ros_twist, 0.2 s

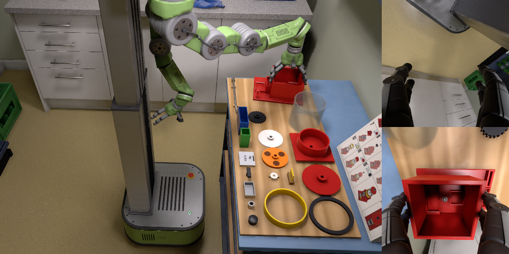R 576 151 956, 1 -1 -100, -99 10 -1, 126, tips 20 -78 144, 18 73 146, -18 72 146, -18 -79 143. L -2 258 590, -44 24 -87, -80 -55 25, 126, tips 18 74 147, 18 -74 147, -18 -74 147, -18 74 147. Base. Camera 160 -1186 1939, -1 71 -70, 100 3 1

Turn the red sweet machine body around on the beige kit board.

right_twist: {linear: {x: -0.013, y: -0.033, z: 0.004}, angular: {x: 0.03, y: 0.00, z: 0.17}}
right_gripper: {position: 0.120}
right_thumb: {thumb_x: 0.000, thumb_y: 0.000, thumb_z: 0.000}
right_index: {index_x: 0.000, index_y: 0.000, index_z: 0.000}
right_middle: {middle_x: 0.000, middle_y: 0.000, middle_z: 0.000}
right_ring: {ring_x: 0.000, ring_y: 0.000, ring_z: 0.000}
left_twist: {linear: {x: 0.000, y: 0.002, z: 0.000}, angular: {x: 0.00, y: 0.00, z: 0.00}}
left_gripper: {position: 0.126}
left_thumb: {thumb_x: 0.000, thumb_y: 0.000, thumb_z: 0.000}
left_index: {index_x: 0.000, index_y: 0.000, index_z: 0.000}
left_middle: {middle_x: 0.000, middle_y: 0.000, middle_z: 0.000}
left_ring: {ring_x: 0.000, ring_y: 0.000, ring_z: 0.000}
cmd_vel: {linear: {x: 0.000, y: 0.000}, angular: {z: 0.00}}
